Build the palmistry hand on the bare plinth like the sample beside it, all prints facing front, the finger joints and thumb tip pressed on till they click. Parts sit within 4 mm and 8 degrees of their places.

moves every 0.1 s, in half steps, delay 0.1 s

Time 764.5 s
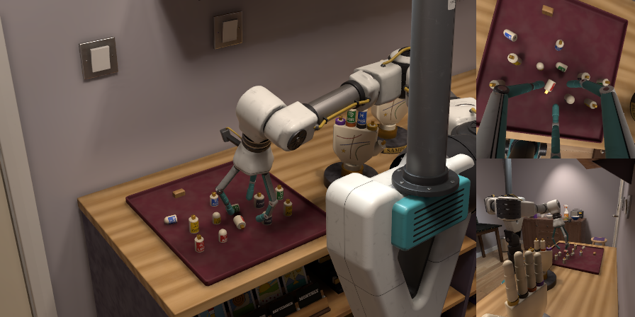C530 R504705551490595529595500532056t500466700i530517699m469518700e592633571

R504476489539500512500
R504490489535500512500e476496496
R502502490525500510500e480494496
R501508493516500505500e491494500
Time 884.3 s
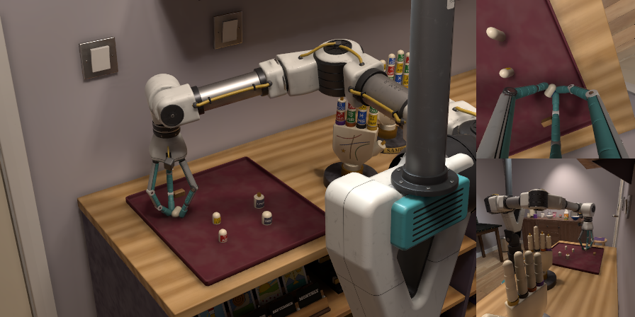C530 R461715562500600500407500538013t500475703i507503699m494504700e552626559

Rt500497500i503501500m496501500
Rt500496498i510506500m488507500
Rt500494498i515509500m485509500
Rt500492497i516511500m484510500
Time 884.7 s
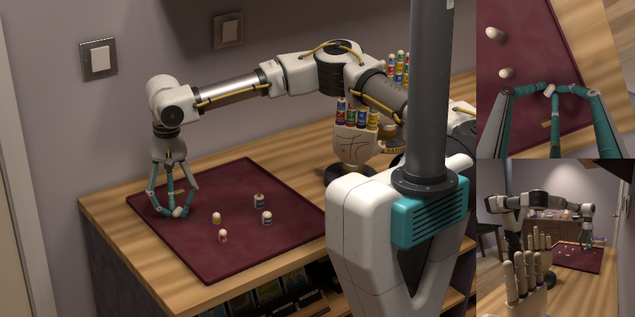C530 R461715562500600500407500538022t500471702i511505699m489505699e552626559

Rt500496499
Rt500501499
Rt500504500
hold
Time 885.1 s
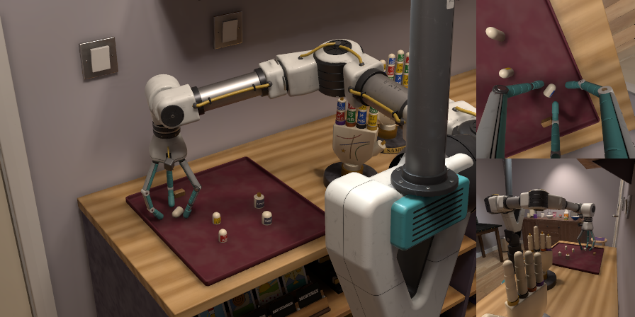C530 R461715562500600500407500538051t500465700i527515699m473515699e552626559

hold
R499486498
R499466498
R498446496504500498500
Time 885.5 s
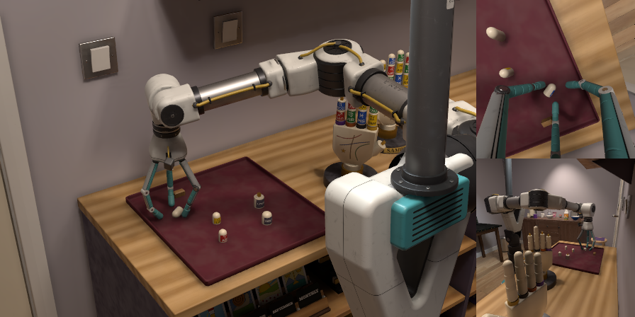C530 R461714562500600500407500538049t500468700i527516699m473515699e552626559

R497436495507500496500
R496438491517500494500e480456483
R495452489528500488500
R495462489538500486500
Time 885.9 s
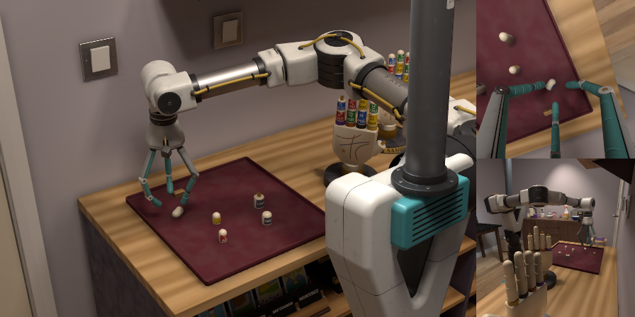C530 R460705562502600505408500538049t500468700i527516699m473515699e551621558

R494472487541500484500
R494476487543500483500
R492482488543500483500
R492492488539500485500
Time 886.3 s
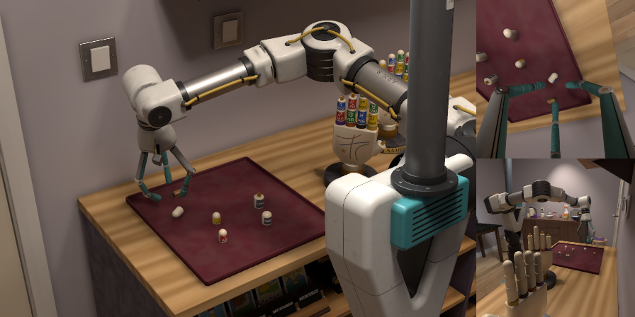C530 R460701562511596526407500538049t500468700i527516699m473515699e544614553

R493502490534500488500
R496508493522500491500
hold
R501504497505500497500
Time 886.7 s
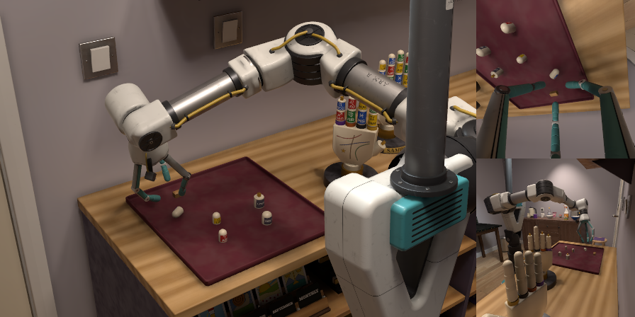C530 R459700562517589542407500538049t500468700i527516699m473515699e536613546

R501500497
hold
hold
Rt500494500i496498501m505498501
Ri497498502m503498502
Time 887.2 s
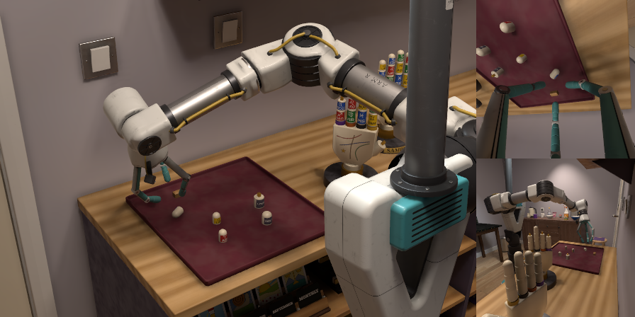C530 R459701562518588543407500538049t500468700i527516699m473515699e535614545

Ri497498502m503498502
Ri496498501m504498501
Ri495497500m506497500
Ri494497500m506497500
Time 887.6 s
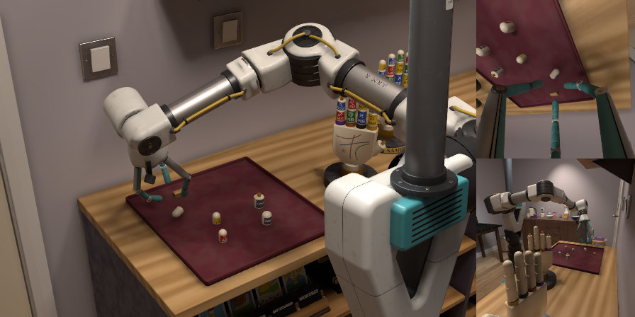C530 R459701562518588543407500538047t500463700i523513701m477513701e535614545

Ri494496499m506496499
Ri494496499m506496499
Ri494496499m507496499
Ri494497500m506497499
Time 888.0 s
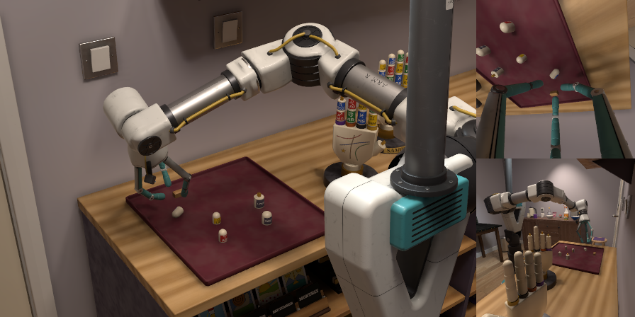C530 R459701562518588543407500538035t500463700i515509700m485508701e535614545

Ri494497499m505497499
hold
hold
R502518499500508500500e490512494
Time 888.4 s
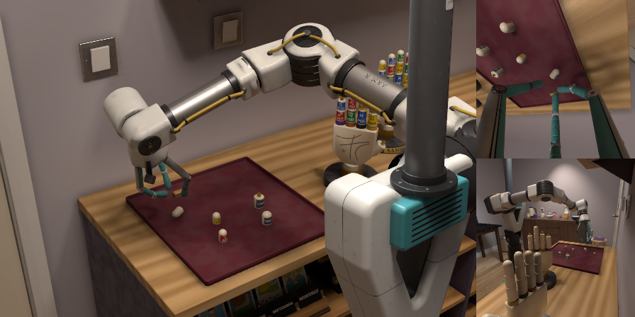C530 R459701562518588543407500538025t500463700i509505699m492505700e535614545

R502540499500512500500e485526492
R502560499500512500500e483538493
R500566500e484542495
R500558500
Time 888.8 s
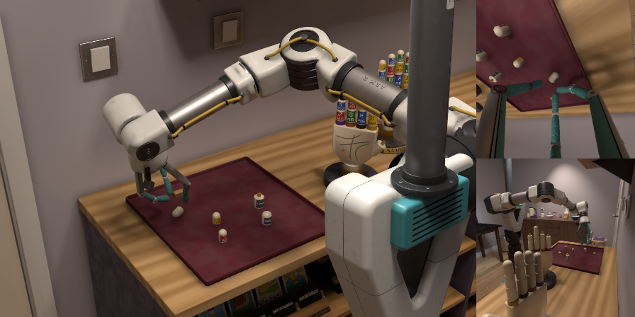C530 R460706562520588542409500542024t500463700i508505699m492504699e533616544

R499544498
R500526496
hold
R501502497
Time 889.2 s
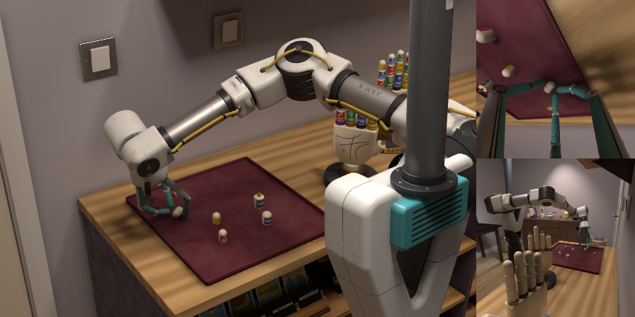C530 R460714562520588542410500543024t500463700i508505699m492504699e532621544

hold
hold
Rt500503501i498498500m503499500
Rt500503502
Ri498499500m502499500
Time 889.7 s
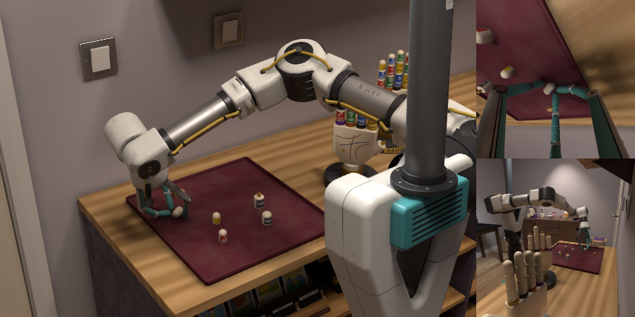C530 R460715562520588542410500543021t500464700i507504699m493504699e532621544

Rt500504501
Rt500506500
Rt500506500
Rt500506500
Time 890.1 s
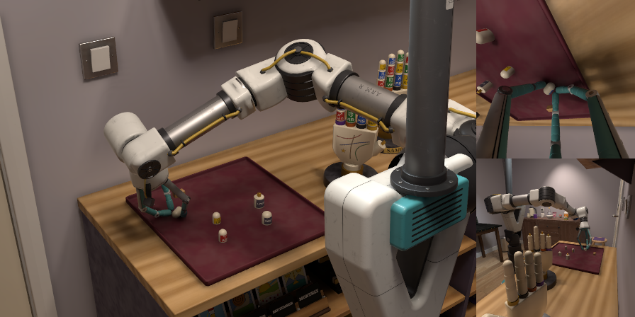C530 R460715562520588542410500543016t500470702i506503699m494503699e532621544

Rt500506500
Rt500506500
Rt500507499
Rt500507499i499499500
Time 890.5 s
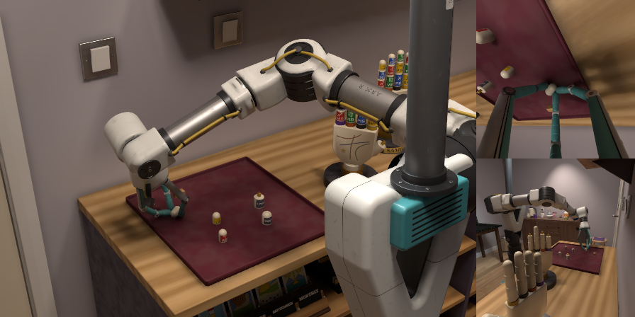C530 R460715562520588542410500543013t500476702i506504699m494504700e532621544

Ri498498500
Ri498496500m501497500
Ri497494499m501496499
R499486498i497493498m502494498
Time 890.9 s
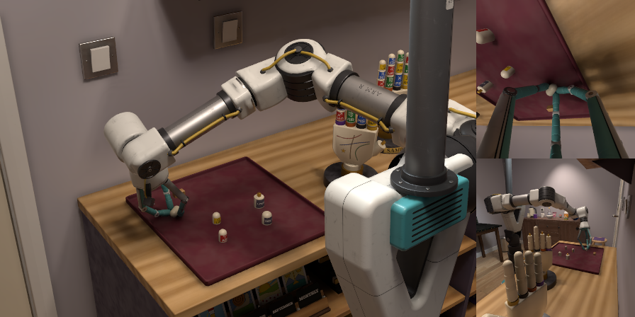C530 R460715562520588542410500543012t500477702i506505700m494504700e532621544

R499466498i497492497m503494498
R502446499495500503500
R508434503481500507500
R517438507465500515500
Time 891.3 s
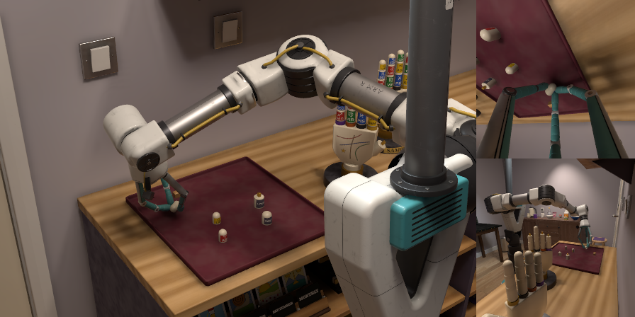C530 R460710562519589541410500543011t500476702i505502699m494502699e533619545

R524452513446500522500e591490571
R529468517435500527500e608508578
R529484519428500531500e614532577
R531496518425498533500e611552570
